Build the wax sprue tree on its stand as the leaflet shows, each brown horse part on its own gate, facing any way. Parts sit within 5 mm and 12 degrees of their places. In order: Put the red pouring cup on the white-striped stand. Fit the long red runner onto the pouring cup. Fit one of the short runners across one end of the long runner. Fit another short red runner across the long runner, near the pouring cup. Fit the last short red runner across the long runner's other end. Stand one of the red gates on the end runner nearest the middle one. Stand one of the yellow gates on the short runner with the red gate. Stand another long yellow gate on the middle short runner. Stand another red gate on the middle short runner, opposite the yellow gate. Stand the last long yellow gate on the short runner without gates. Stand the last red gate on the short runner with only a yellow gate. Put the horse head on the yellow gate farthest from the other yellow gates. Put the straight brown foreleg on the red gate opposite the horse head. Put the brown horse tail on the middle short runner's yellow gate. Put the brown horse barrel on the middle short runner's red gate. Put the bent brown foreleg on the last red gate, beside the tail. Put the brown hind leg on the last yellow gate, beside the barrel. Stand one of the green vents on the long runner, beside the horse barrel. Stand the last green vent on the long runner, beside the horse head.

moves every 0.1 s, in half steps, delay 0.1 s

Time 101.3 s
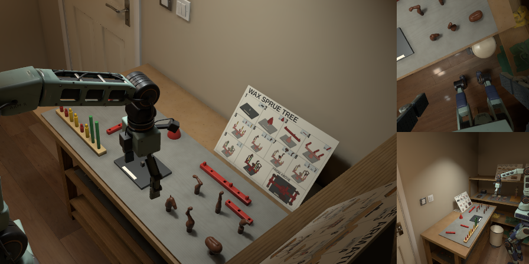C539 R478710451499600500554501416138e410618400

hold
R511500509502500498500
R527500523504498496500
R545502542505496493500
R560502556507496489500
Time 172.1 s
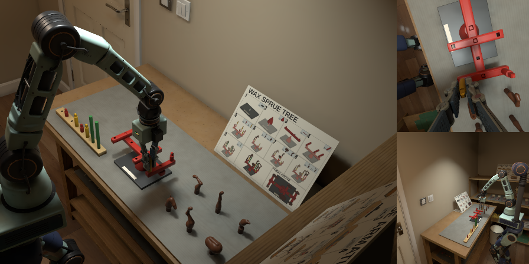C539 R477758515500600500575500566014e427625479

hold
hold
R500500500500500500513
hold
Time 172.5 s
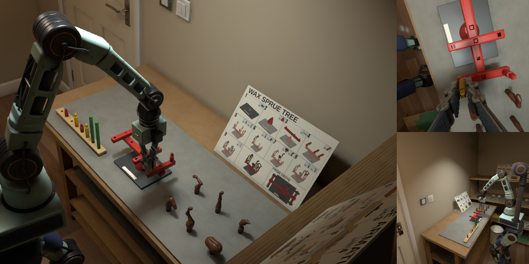C539 R477758515500600500575500566016e427625479

hold
hold
hold
hold
R502480500
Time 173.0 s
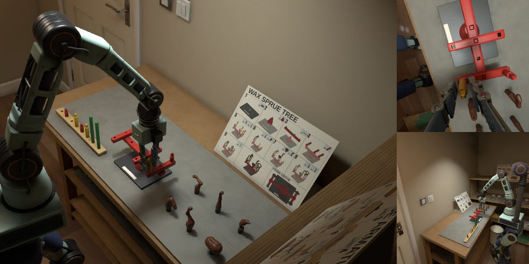C539 R477758515500600500575500566027e427625479

R502456500
R500438500
R496428502
R485428514
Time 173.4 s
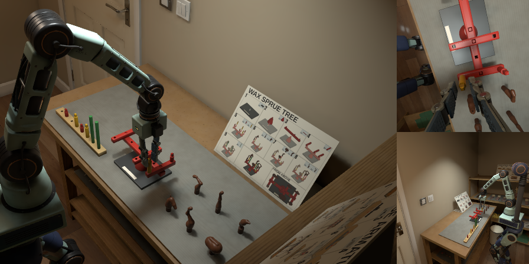C539 R477747515500600500575500566027e419622475

R471440527
R449470550
R433498565
R425512572
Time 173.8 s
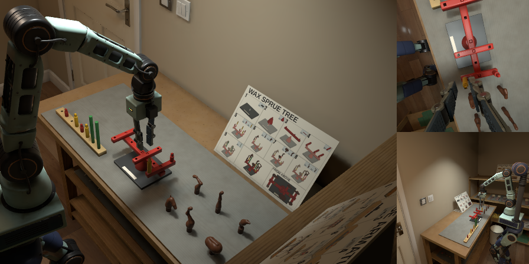C539 R469737524500600500575500566027e412620475

R423512574
R423512572
R423510572502500500503
R423510574
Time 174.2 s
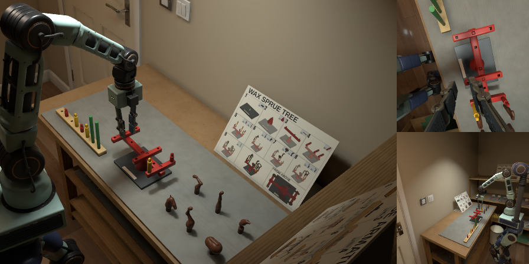C539 R450740542501600500575500566027e411621479

R425510572
R423512574
R423510574
R421510575
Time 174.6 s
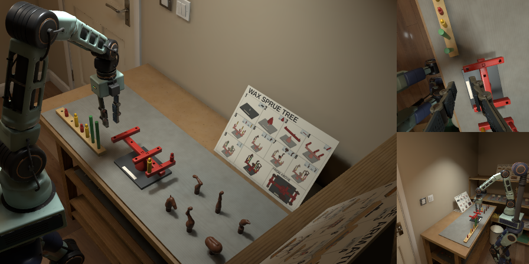C539 R435742556501600500575500566030e413623488

R423510572
R423510574502500502500
R423510574
R423512572
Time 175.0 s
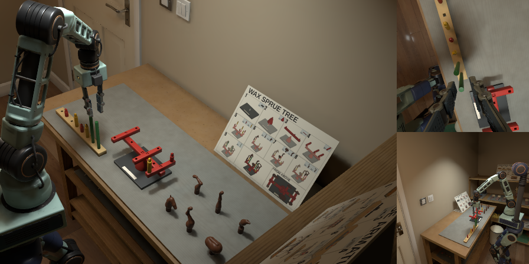C539 R418744572500600499575500566030e413627500

R425514572e482528560
R429522570
R436532561
R452548545
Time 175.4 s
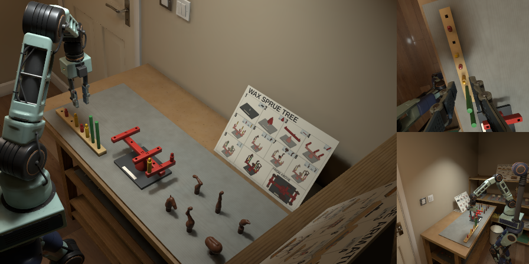C539 R401749588500600499575500566030e409635514

R469560529
R486554516
R497540506
R500522500
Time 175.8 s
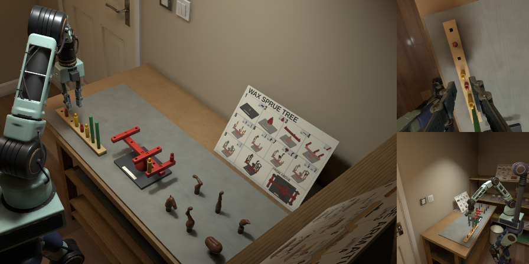C539 R396760594500600499575500566030e408641522

hold
hold
hold
R500516500
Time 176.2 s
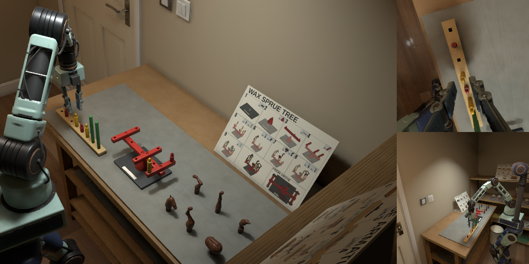C539 R396762593500600500575500566030e409641522

R500532502
R500546502
R500550500
R500544500
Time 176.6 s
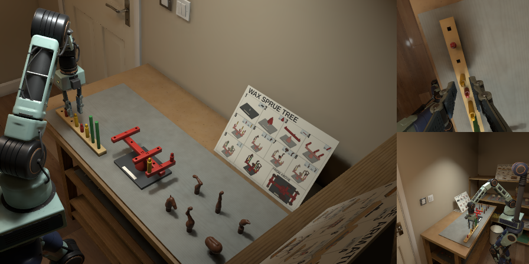C539 R396770594500600500575500566030e409645527

R500534500
R500526500
R500518500
R500508500
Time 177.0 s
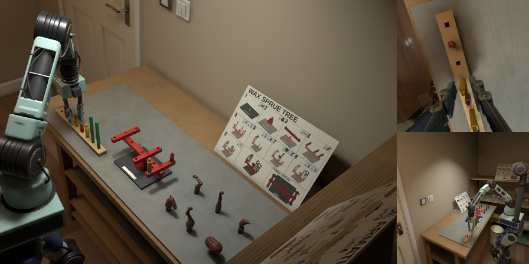C539 R396777594500600500575500566030e409648529

hold
hold
R500500500500500500470
hold
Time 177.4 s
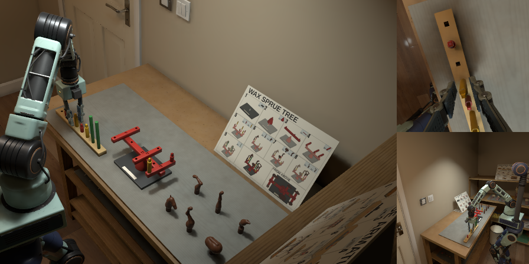C539 R396778594500600500575500566030e409648530

hold
hold
hold
hold
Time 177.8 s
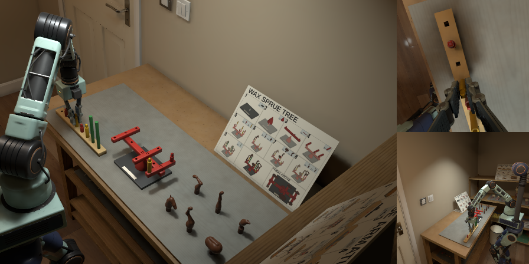C539 R396778594500600500575500566014e409648530

hold
hold
R500482500
R502460500
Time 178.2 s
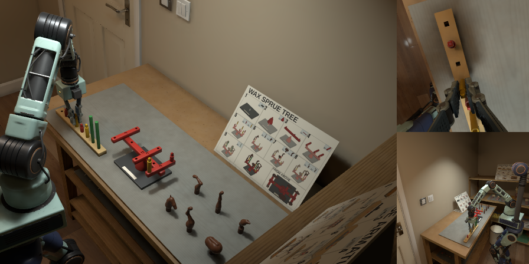C539 R396776594500600500575500566014e409648529

R506440495
R513430493
R531426485
R547436473
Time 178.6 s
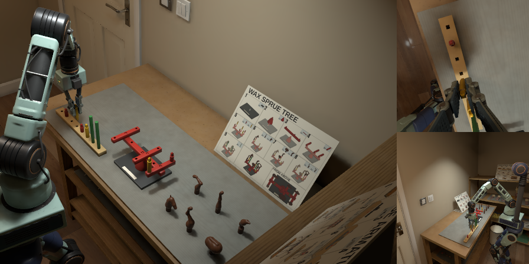C539 R399761592500600500575499566014e410640521

R566452463
R582468455
R589480450
R591486450
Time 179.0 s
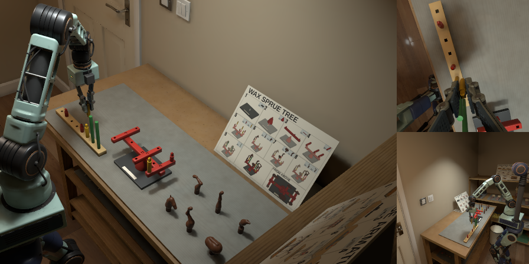C539 R419753581500600501575500566014e416633509

R591488450
R591490450
R593488450498502500500
R593488448
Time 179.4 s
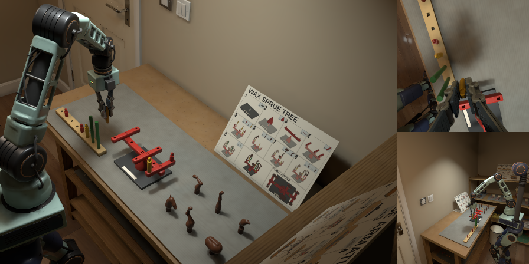C539 R437751571499600500575500566014e421630500

R591488450
R591490450
R591490450
R591488450
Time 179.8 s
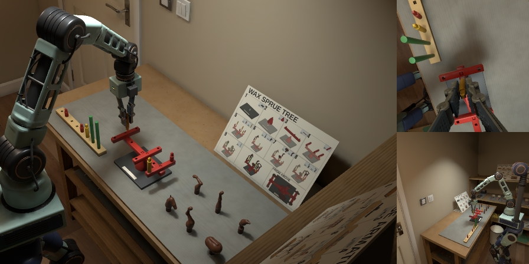C539 R457748560499600500575501566014e427629494

R593486450500502498500
R589490450
R582498453
R568506463
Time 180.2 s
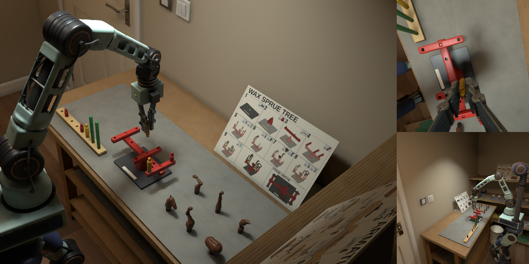C539 R476746549499600501576500565014e432630489

R542520477
R519528490
R506520497
R502506500
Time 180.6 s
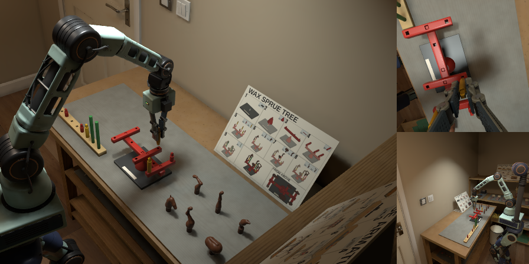C539 R482751546499600500576500565014e436632489

hold
hold
R498510500
R498520500
R498522500
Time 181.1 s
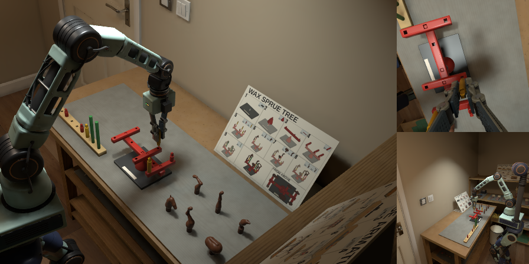C539 R482752546500600500576500565014e437632490

R498520500
R498520500
R498518500
R500512502
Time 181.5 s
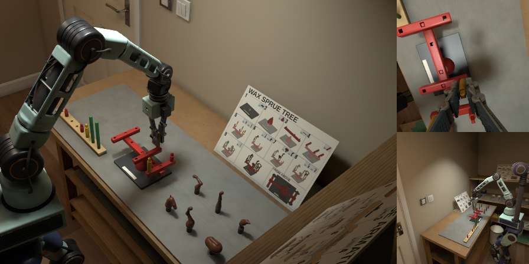C539 R482757546500600500576500565014e438634491

hold
hold
R500500500500500500513
hold
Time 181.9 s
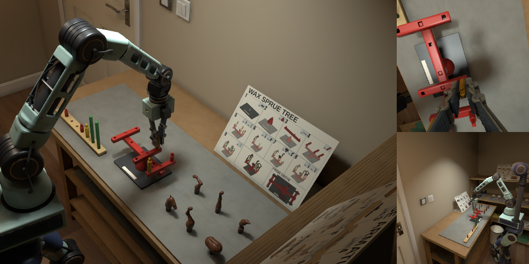C539 R482758546500600500576500565014e439634491

hold
hold
hold
hold
R500480500
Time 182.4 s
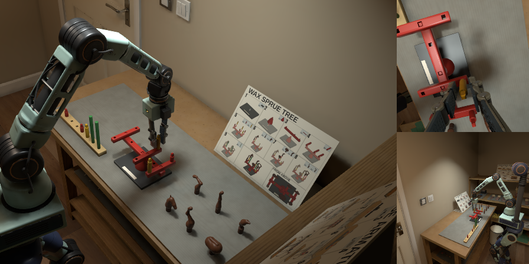C539 R482758546500600500576500565027e439634491

R500458500
R500438498
R498426500
R492420505
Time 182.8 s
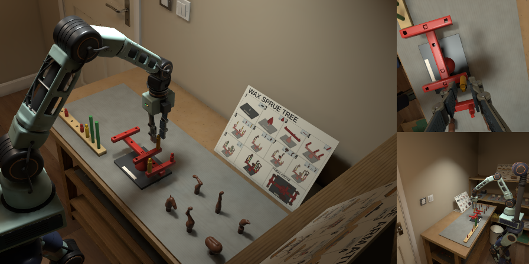C539 R482745546500600501576500565027e434630487

R479432512
R451468531
R425506548
R414526557
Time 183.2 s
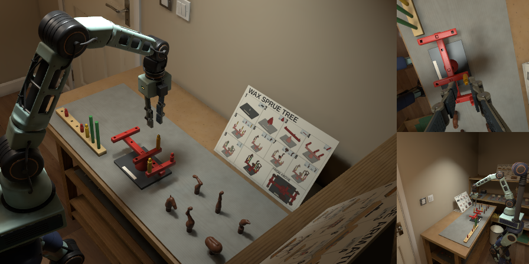C539 R472737553500600500576500565027e428627488

R412530558
R413530553
R411530556
R415530555
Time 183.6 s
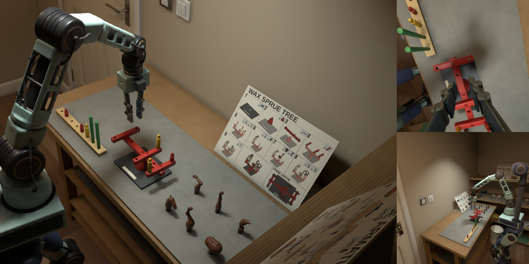C539 R452744565500600500576500565027e425629495

R413530553500498500503
R413530555502498500503
R411530556502500500503
R413530553500500502503
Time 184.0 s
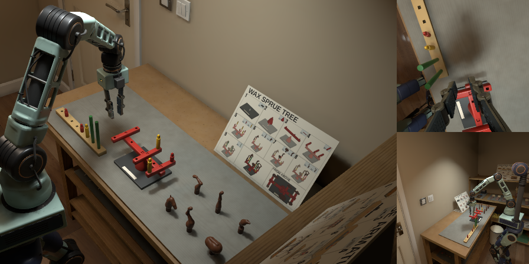C539 R433751577501600499576500566027e421632505

R413530555
R413530555
R413530555502498500500
R411530556
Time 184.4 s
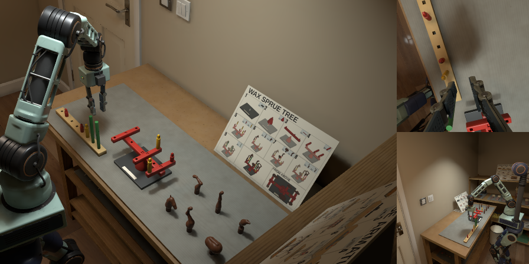C539 R416756588500600499575501566030e417638517

R411530556
R415530555
R415530553
R421526549
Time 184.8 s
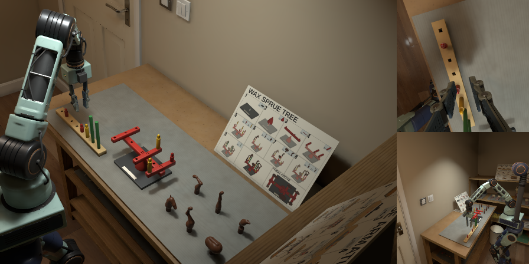C539 R397763600500600499575501566030e409648529

R432522543
R451518533
R466512522
R481506510
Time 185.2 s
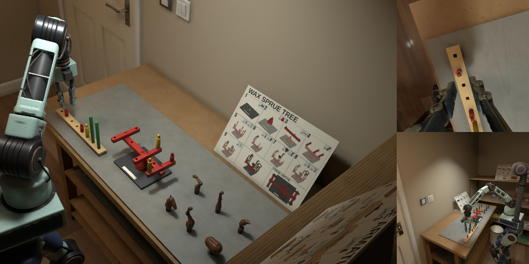C539 R383768608500600499575500566030e403655536

hold
hold
R500500500
R498502500
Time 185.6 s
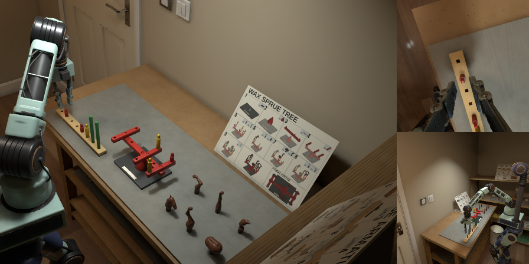C539 R382768609500600500575500566030e403655536

R500518500
R500538500
R500548498
R500546498
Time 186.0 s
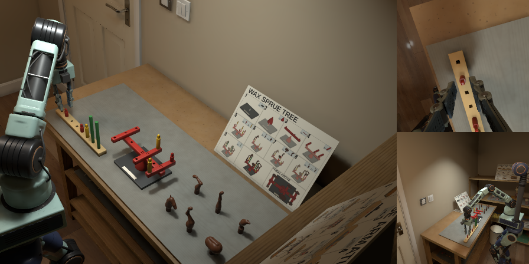C539 R382775609500600499575500566030e402658538

R500536500
R500526500
hold
hold
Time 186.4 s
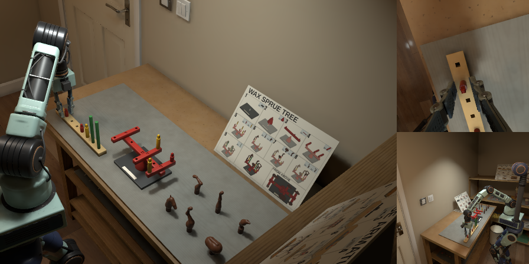C539 R382781609500600499575500566030e402661540

hold
R500500500502500500470
hold
hold
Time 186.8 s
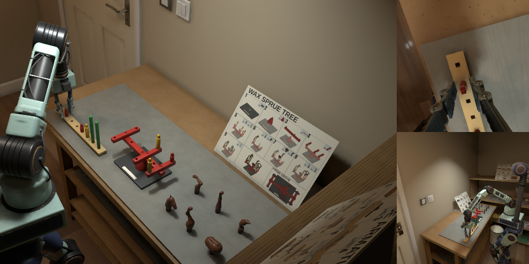C539 R382781609500600500575500566019e402660539

hold
hold
hold
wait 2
R500484500
